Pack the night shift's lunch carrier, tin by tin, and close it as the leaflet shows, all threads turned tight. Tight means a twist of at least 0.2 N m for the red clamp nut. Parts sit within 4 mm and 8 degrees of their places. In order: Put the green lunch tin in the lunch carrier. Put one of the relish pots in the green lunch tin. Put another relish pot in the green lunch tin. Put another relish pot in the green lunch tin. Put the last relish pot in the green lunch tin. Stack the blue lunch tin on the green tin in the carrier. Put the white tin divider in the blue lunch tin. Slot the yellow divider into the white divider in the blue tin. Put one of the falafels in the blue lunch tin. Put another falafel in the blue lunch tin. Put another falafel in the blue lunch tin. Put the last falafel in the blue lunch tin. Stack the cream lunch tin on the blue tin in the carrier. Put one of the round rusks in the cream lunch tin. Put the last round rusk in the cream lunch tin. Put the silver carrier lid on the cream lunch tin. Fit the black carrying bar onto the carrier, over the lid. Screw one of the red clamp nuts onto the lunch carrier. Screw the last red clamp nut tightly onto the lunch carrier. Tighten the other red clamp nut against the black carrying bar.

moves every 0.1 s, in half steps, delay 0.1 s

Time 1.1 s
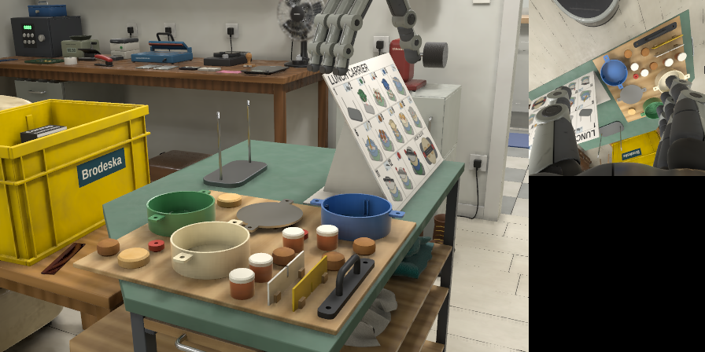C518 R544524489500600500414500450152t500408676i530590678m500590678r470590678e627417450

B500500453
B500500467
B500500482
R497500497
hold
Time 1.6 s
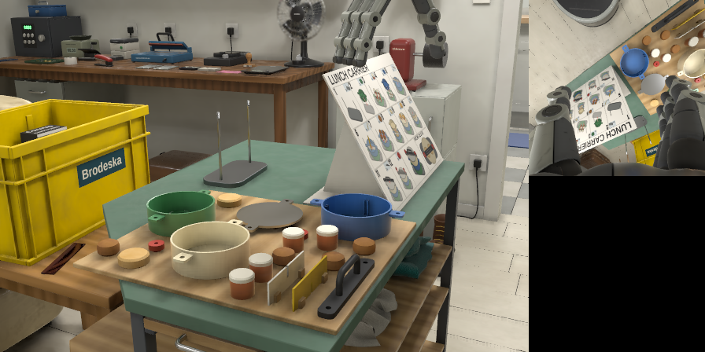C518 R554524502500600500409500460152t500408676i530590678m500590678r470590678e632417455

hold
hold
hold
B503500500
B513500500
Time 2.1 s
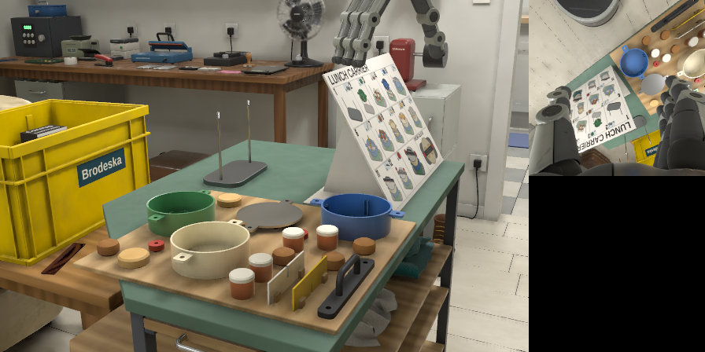C518 R553524502500600500409500459152t500408676i530590678m500590678r470590678e632417455

B528500500
B541500500
B550500500
B556500500
B559500500
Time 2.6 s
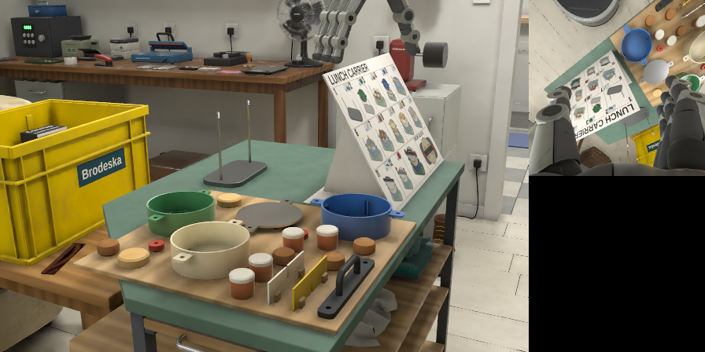C518 R544524523500600500409500459152t500408676i530590678m500590678r470590678e622417476

B558500500
B552500500
B543500500
B532500500
B518500500
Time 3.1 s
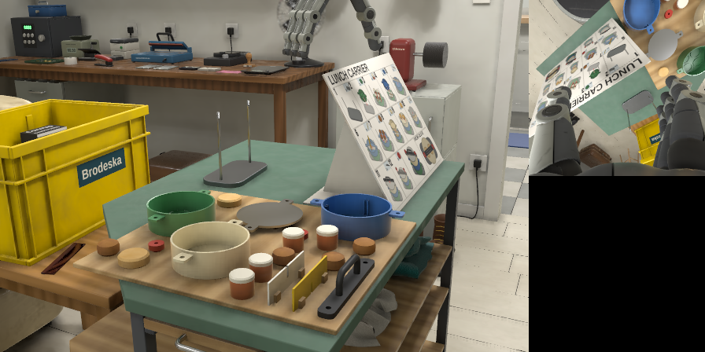C518 R533524547500600500409500459152t500408676i530590678m500590678r470590678e612417500

B506500502
B501500511
B503500524
R498502499 B506500537
R496502499 B509500549
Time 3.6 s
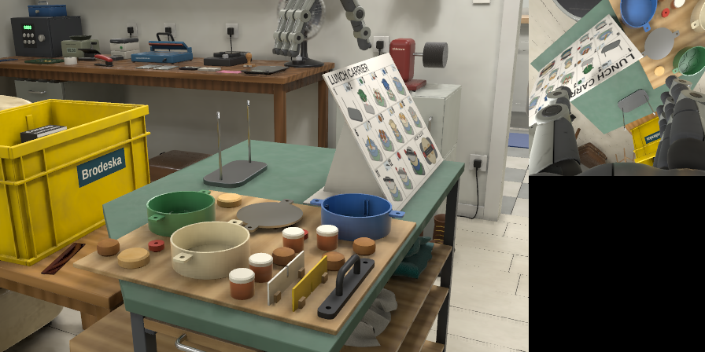C518 R526524542500600500411500453152t500408676i530590678m500590678r470590678e607417500

B511500558
B512501566
R500500500 B512501571
B513501573
B513501573
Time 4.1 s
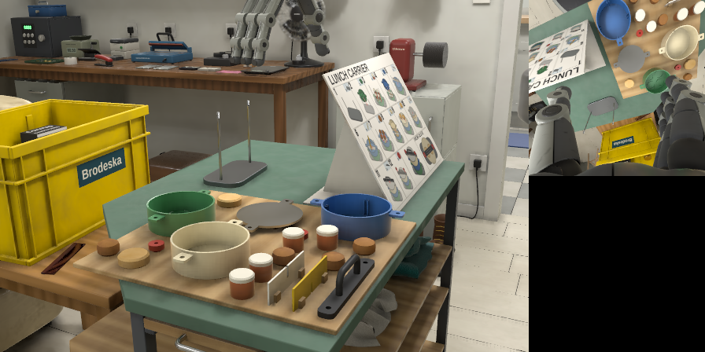C518 R505524512500600500426500433152t500408676i530590678m500590678r470590678e594417493

B512501572
R500500500 B512501567
B511501559
B509501550
R501500503 B507500540
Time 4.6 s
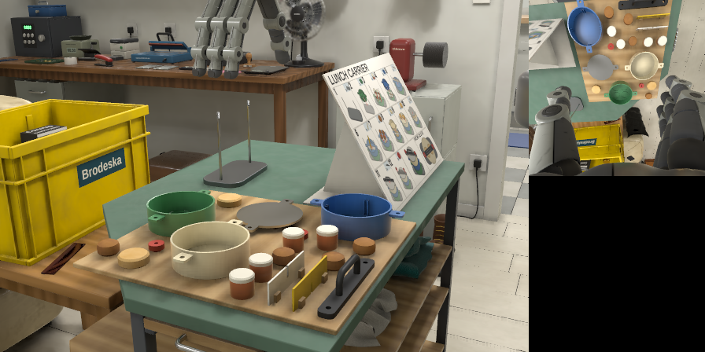C518 R492524480500600500445500417152t500408676i530590678m500590678r470590678e583417483

B505500528
B502500515
R500500504
hold
hold
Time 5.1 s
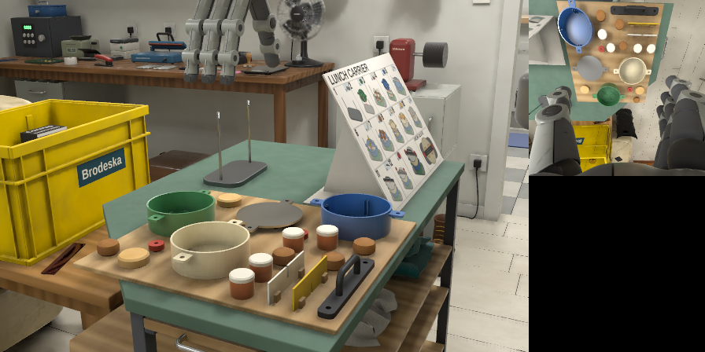C518 R490524473500600500449500414152t500408676i530590678m500590678r470590678e581417481

hold
hold
hold
R496504505500504500500t500508500i500492500m500492500r500492500
R488510510500512500500t500506501i500499500m500499500r500499500
R469532527500528500500t500509504i500496502m500496502r500496502
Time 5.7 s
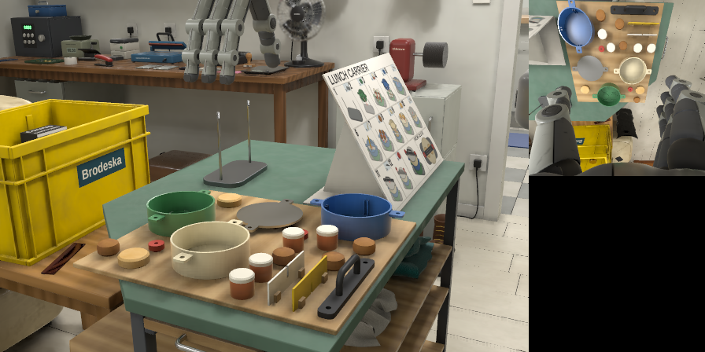C518 R489525474500600500447500415151t500411677i530586679m500586679r470586679e580418481

R449554545500546500500t500503499i500496499m500496499r500496499
R432572562500564500500t500502499i500496500m500496500r500496500
R420582571499574502500t500499498i500498499m500498499r500498499
R417588574499576502500t500500498i500498499m500498499r500498499
R420590573501574503500t500502499
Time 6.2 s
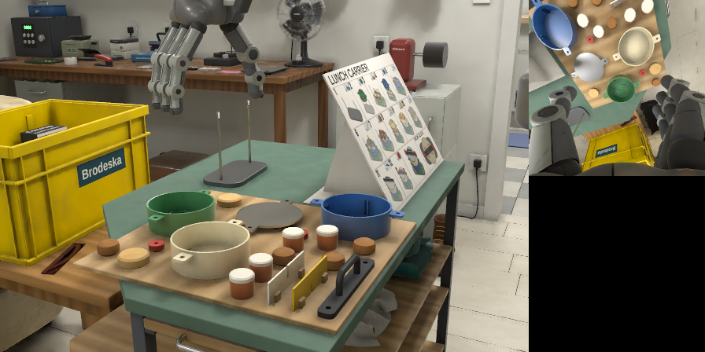C518 R473542489501600500411501455144t500416677i530583679m500583679r470583679e559434485

R433594560501562503500t500507502i500496501m500496501r500496501
R452594544501546503500t500502500i500499500m500499500r500499500
R471586527501528503500t500505502i500497501m500497501r500497501
R488572510t500499498i500500499m500500499r500500499
R497546503501502503500t500503500i500499500m500499500r500499500
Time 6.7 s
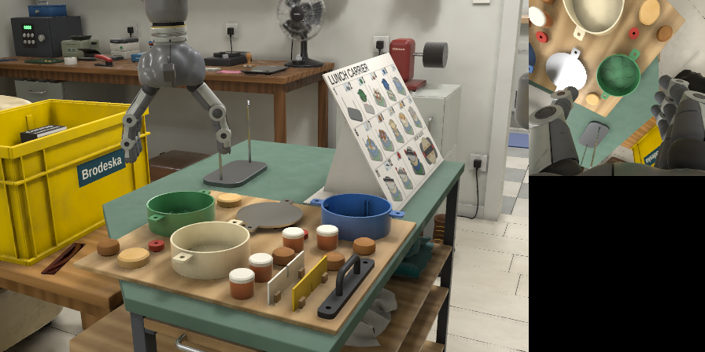C518 R459567501501600500400501499135t500420677i530578679m500578679r470578679e545454488

R500522500t500497498i500501499m500502499r500502499
R500508500
R502504501499500502500m500501500r500501500
Rt500499500i500501500
hold
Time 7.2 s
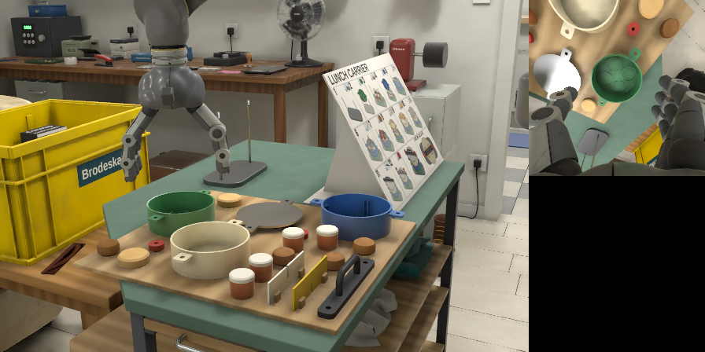C518 R459572502500600500400500499138t500418676i530579678m500580678r470580678e544455488

hold
hold
R500492500
R500486500
R498490499
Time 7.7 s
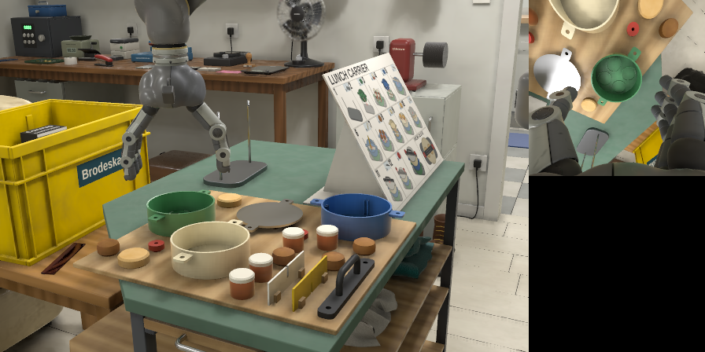C518 R459570502500600500400500499138t500418676i530580678m500579678r470579678e545454488

R497496501500498500500
hold
R500502500500498500500
R501506498
R500510500
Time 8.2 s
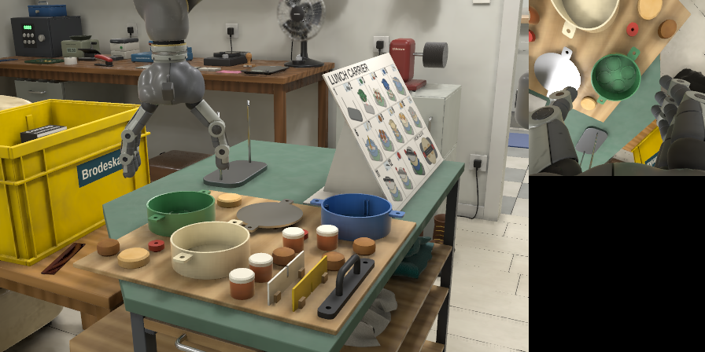C518 R458570502500600500400500497138t500418676i530580678m500579678r470579678e544454488

R500508500
R500504500
hold
hold
hold
R502510501
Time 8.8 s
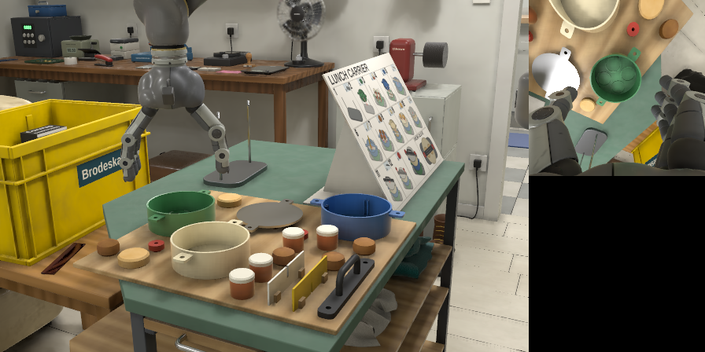C518 R458572502500600500400500497138t500418676i530580678m500579678r470579678e544455489

R502524501
R503544499
R502554501500502500500
R502560501
R500556500
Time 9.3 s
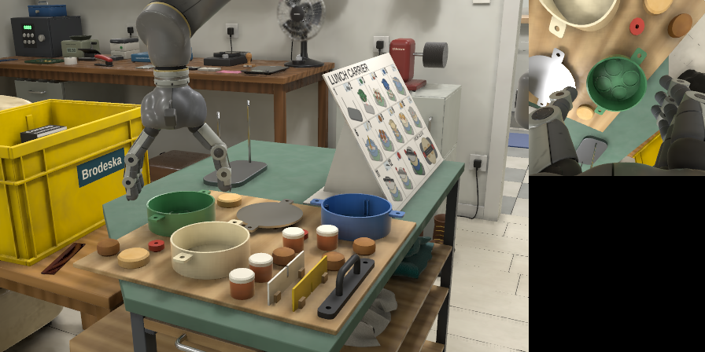C518 R459584502500600500400500498138t500418676i530580678m500579678r470579678e541461489

R501542498
R500526500
R500510500
hold
hold
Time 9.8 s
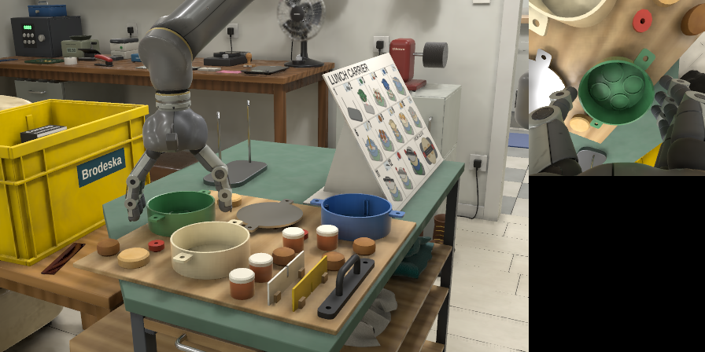C518 R459590501500600500400500498138t500418676i530580678m500579678r470579678e539465490

Rt500505500i500496500m500496500r500496500
Rt500512500i500488500m500489500r500489500
Rt500512500i500488500m500489500r500489500
Ri500488500m500489500r500489500
Rt500497500i500488500m500496500r500489500
Rt500492500i500488500m500501500r500489500
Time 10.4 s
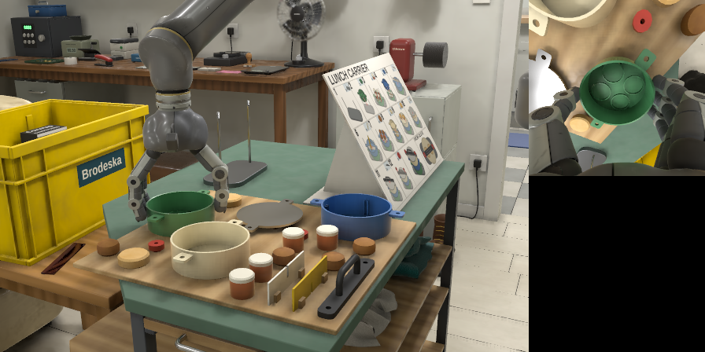C518 R459590501500600500400500498119t500427676i530564678m500570678r470565678e539465490

Rt500495500i500499500m500499500r500498500
Rt500510501i500501500m500496500r500501500
Rt500521502i500495501m500490501r500496501
Rt500530501i500487500m500484501r500488500
Ri500485500m500484501r500486500
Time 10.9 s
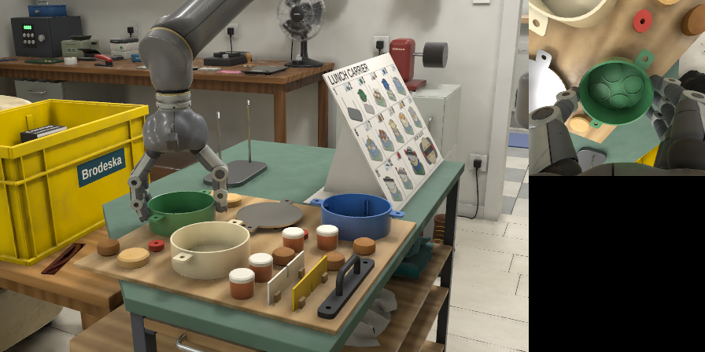C518 R459590501500600500400500498116t500429676i530561678m500568678r470562678e539465490

Rt500526500i500484499m500482500r500484499
Ri500484500
Ri500485500r500485500
Rm500483501r500486500
hold
R500492500
R500482500
R500460504
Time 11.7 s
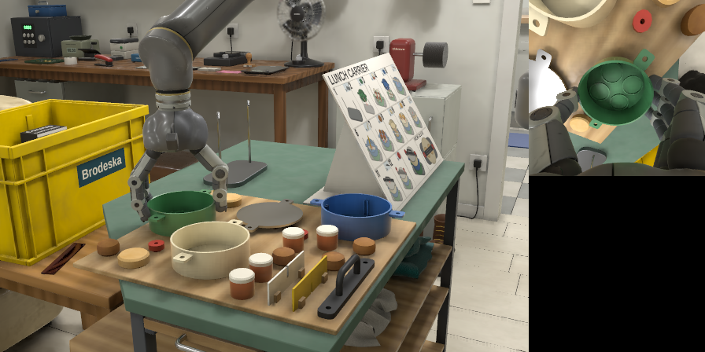C518 R459589501500600500400500498116t500428676i530560678m500567678r470560678e540464489

R504440512
R510422531
R515416552500498500500
R521414576
R526416591501498498500
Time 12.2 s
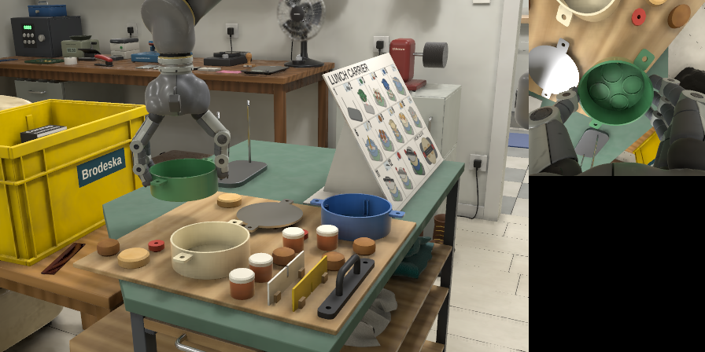C518 R461571510499600500400499497116t500428676i530560678m500567678r470560678e547452494

R528416598
R527418600500498500500
R529428605
R532438610499498497500
R531456612499498497500
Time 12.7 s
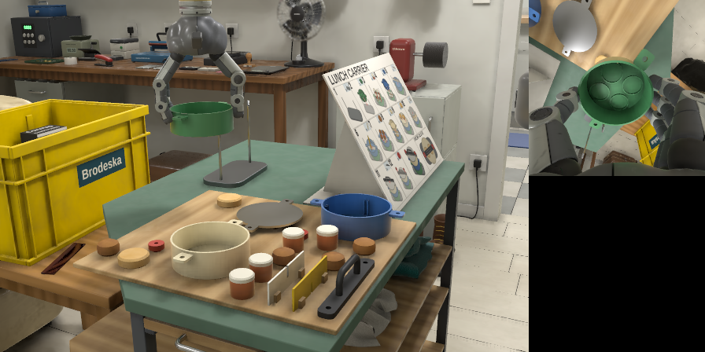C518 R469549538499600500400499495116t500428676i530560678m500567678r470560678e556445505

R532474614500498500500
R531488616502498501500
R530496614500498500500
R528500602500498500500
R525500588
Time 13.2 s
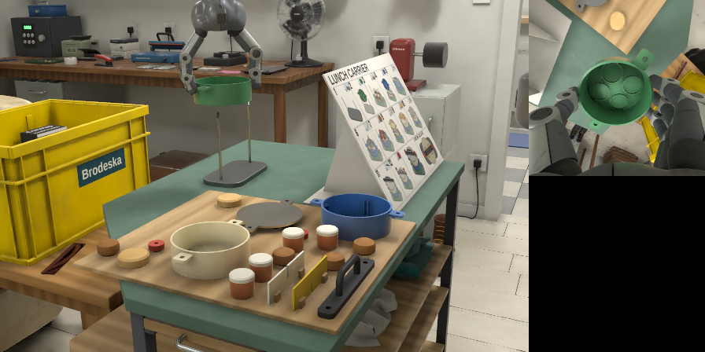C518 R477544569500600499400500493116t500428676i530560678m500567678r470560678e559452520

R518498562503498499500
R511500538
R504504517
R502506505
R500504500
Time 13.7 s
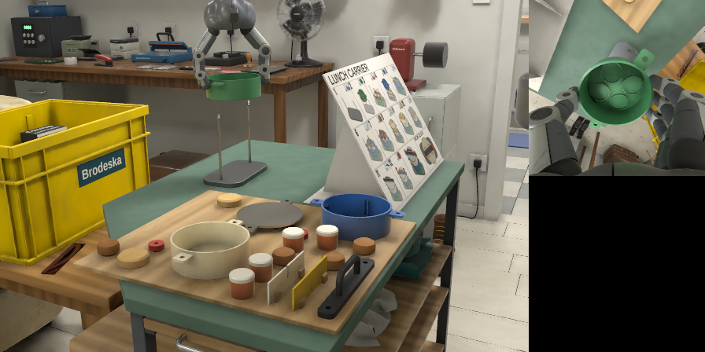C518 R481545582500600500400500492116t500428676i530560678m500567678r470560678e559456524

hold
hold
hold
hold
R498510499499500502500
R498524499
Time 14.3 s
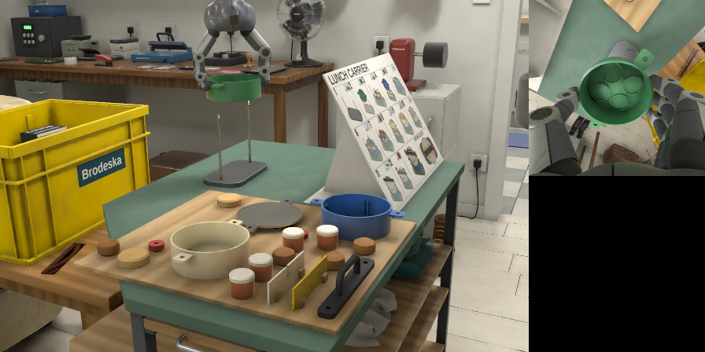C518 R481546582500600500400500492116t500428676i530560678m500567678r470560678e559456524

R498540499
R498548499
R500546500
R502536501499500502500
R503524499
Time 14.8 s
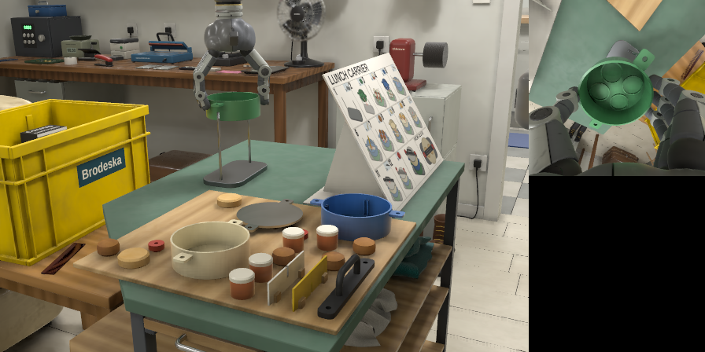C518 R481558582499600500400499492116t500428676i530560678m500567678r470560678e558460526

R500514500500500500500
R500510500
R500508500
hold
R500500500
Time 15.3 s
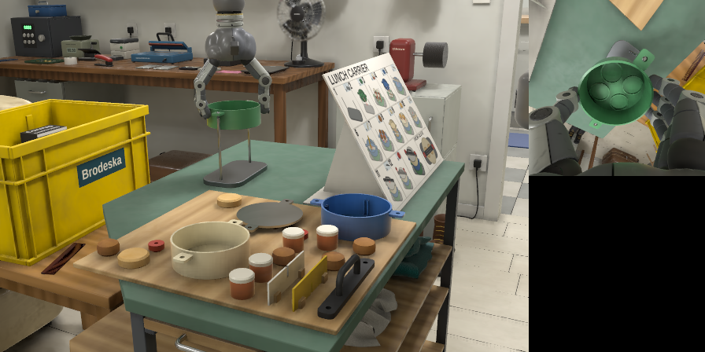C518 R481561581499600500400499492116t500428676i530560678m500567678r470560678e557462526

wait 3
R502504501
R502510501
R501510498
R501508498
R500508500
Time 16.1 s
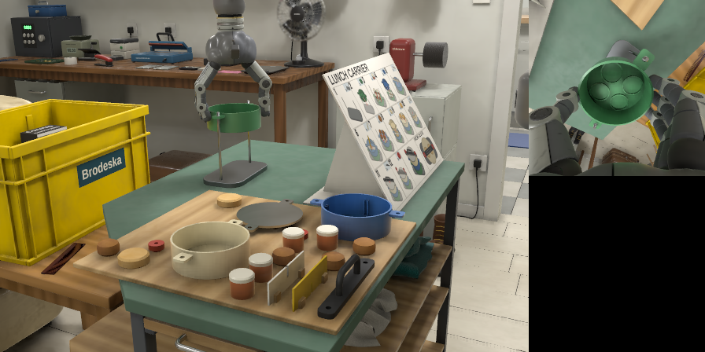C518 R481563581499600500400499492116t500428676i530560678m500567678r470560678e557462527

R500506500
R500504500
hold
hold
hold
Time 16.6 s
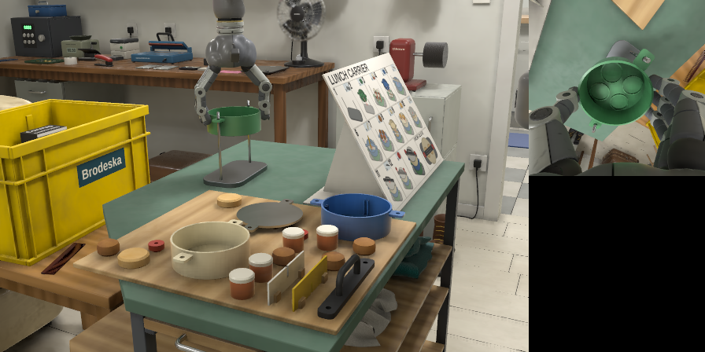C518 R481565581499600500400499492116t500428676i530560678m500567678r470560678e557463527

R502512501
R502526501
R500544500
R498556499
R500562500
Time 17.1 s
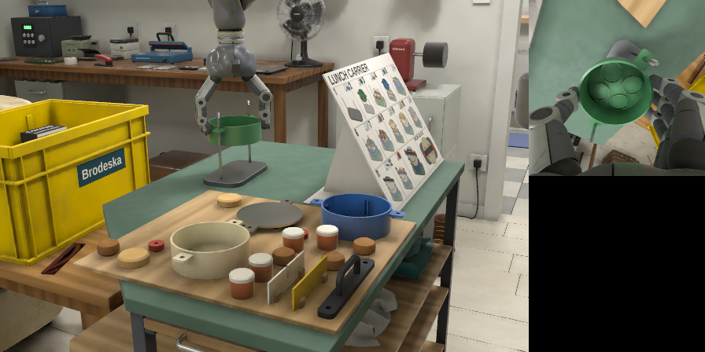C518 R481574581500600499400500492116t500428676i530560678m500567678r470560678e555468528

R500560500
R500558500
R500552500
R500536500
R500520500
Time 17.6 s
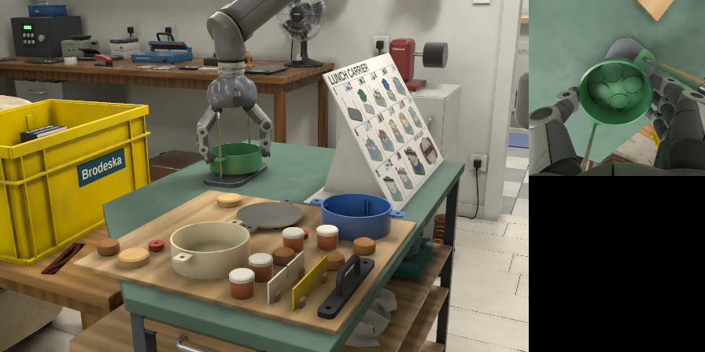C518 R481589582500600499400500492116t500428676i530560678m500567678r470560678e553476530

hold
hold
R501504498t500519501i500494500m500486501r500494500
Rt500513504i500505501m500496503r500505501
Rt500492503i500537496m500507503r500537496
Rt500483501i500554486m500520501r500554486
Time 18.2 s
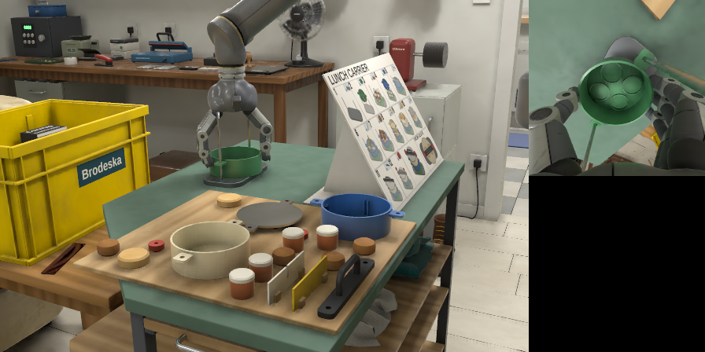C518 R481589582499600500400499492118t500428676i530563679m500569679r470564679e553477530

R498504499t500480499i500550483m500516500r500549482
Rt500488499i500528486m500513498r500527486
Ri500513491m500507498r500513490
Rt500496499i500509493r500509493
Rt500497499
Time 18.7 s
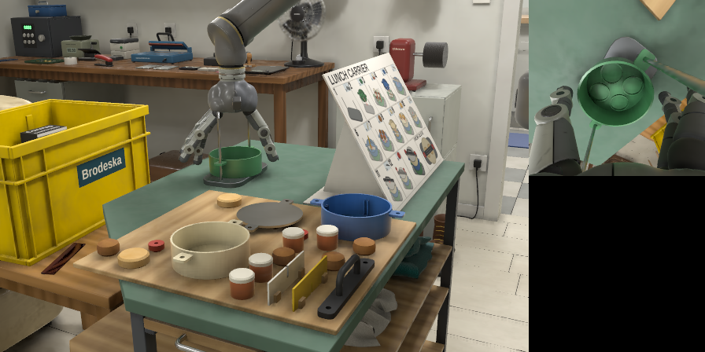C518 R481590581499600500400499492152t500410677i530619662m500589679r470619661e553477530

R500496500t500498499
R500490500
R500474500
R500450500
R500424500t500508500m500491500
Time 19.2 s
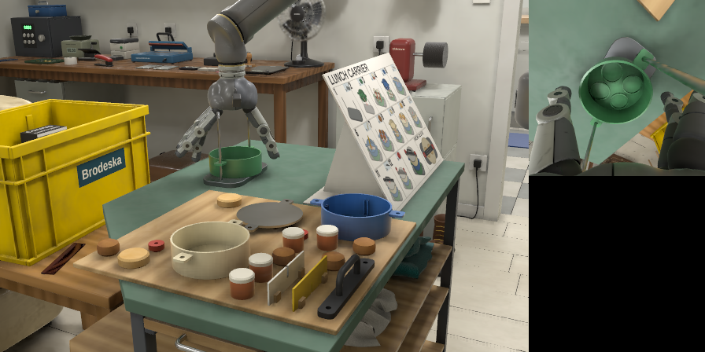C518 R481586581499600500400499492152t500407676i530625657m500590678r470625657e554473529

R501410498t500512500m500488500
R503406493500504500500m500488500
R504406482500508500500t500509499m500489500
R510406461501514498500t500507499m500489500
R516410433504524500500t500507500m500489500
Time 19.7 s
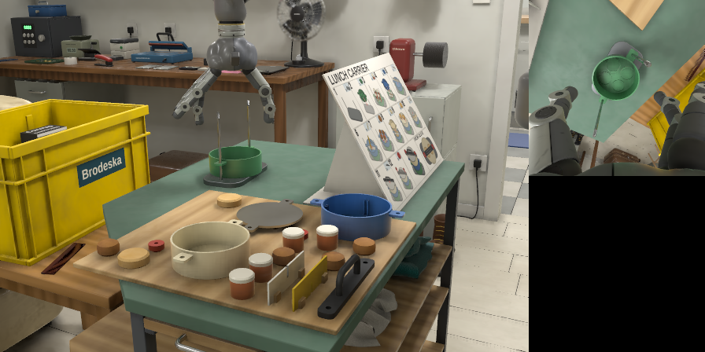C518 R481561579499600500400499496130t500421676i530625657m500574678r470625657e559455523

R522428406506534500500t500507500m500489500
R528450385507542498500t500507500m500489500
R531474377508546496500t500508500m500489500
R530490374508546496500t500508500m500489500
R530498374508546496500t500508500m500488500
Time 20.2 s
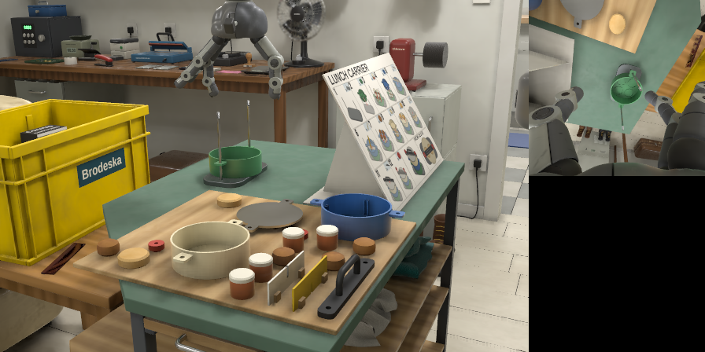C518 R488547550500600507405498532104t500431676i530625657m500558678r470625657e566432500

R530500374508546496500t500509500m500488500
R530502374507544494500t500509500m500488500
R530502374507544494500t500510500m500488500
R529502376507546494500t500510500m500488500
R529502376505546493500t500509500m500495500
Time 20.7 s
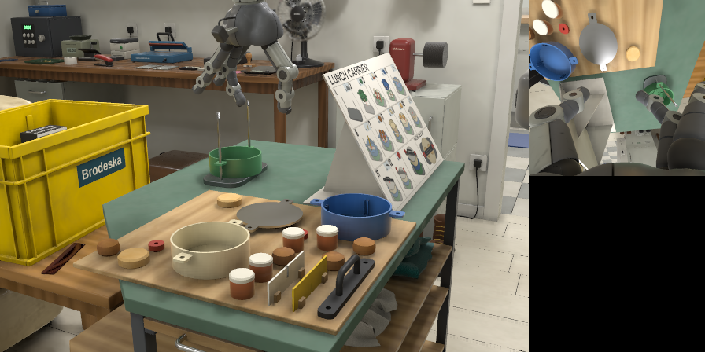C518 R497547516508599513428496569075t500442676i530625657m500541678r470625657e570424478

R529516376505546491500t500509500m500495500
R528536378505546491500t500511500
R528558385503542493500t500511500
R524576396503538493500t500512500
R521582416502532494500t500505499i500499501m500492498r500498501
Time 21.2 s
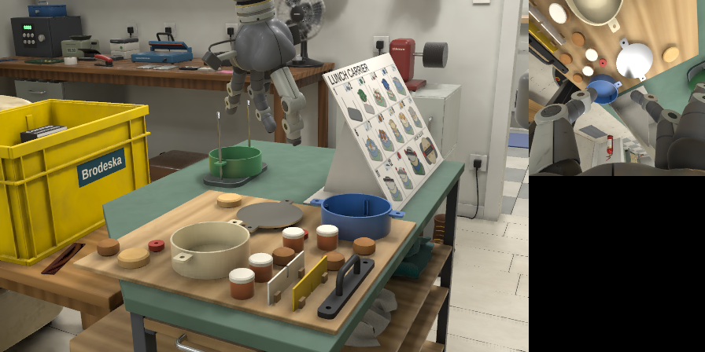C518 R505556483520597512463496593055t500456677i530625657m500534678r470625657e566428463

R513578441501522496500t500504499i500500499m500500499r500501500
R510558467499512497500t500504499m500501500
R503534486t500503500
R501514496497502501500i500505496
R500504500i500505496
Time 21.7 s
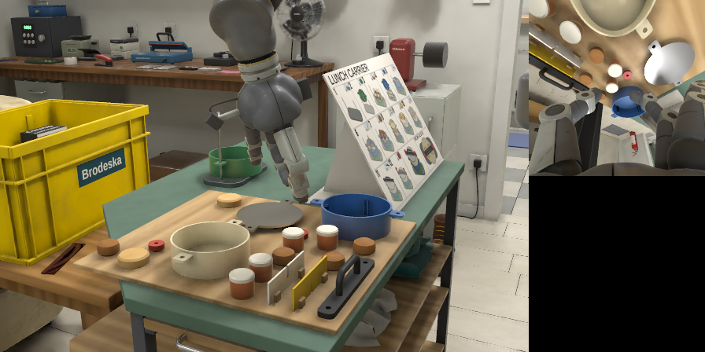C518 R508572471525596510477496597047t500463676i530620661m500533678r470625657e559434458

hold
hold
hold
hold
R500512500
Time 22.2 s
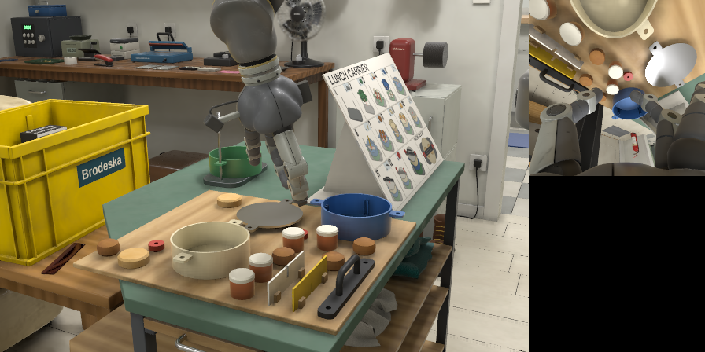C518 R508572471524597509478496597047t500463676i530625657m500534678r470625657e559434458

R500526500
R500542500502498501500
R498552499
R500558500
R499556502
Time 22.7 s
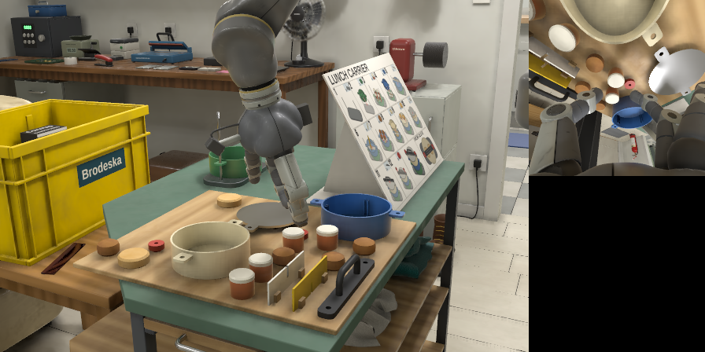C518 R508584471525596511477495597047t500463676i530625657m500534678r470625657e554441457

R499542502
R500524500
R503512499
hold
R500500500
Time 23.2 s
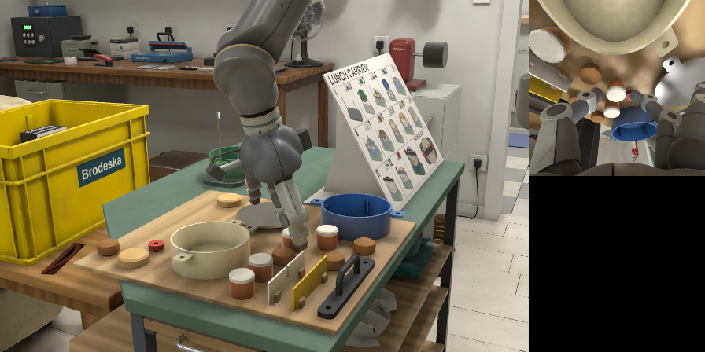C518 R508591471524596510477495597047t500463676i530625657m500534678r470625657e550445457

Rt500504500m500496500
Rt500512500m500489500
Rt500503499i500498501m500495499r500498502
Rt500502500i500499500m500498500r500500501
Rt500501500m500499500
Rt500505499i500499501m500494499r500498502
